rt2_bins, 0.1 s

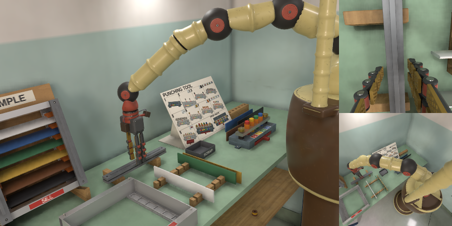R 464 648 902, -1 -1 -100, -94 -35 1, 44. Base. Camera -640 997 1483, 86 -40 -33, -44 -89 -7

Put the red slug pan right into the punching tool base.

0 128 128 127 128 128 128 169 128 128 128
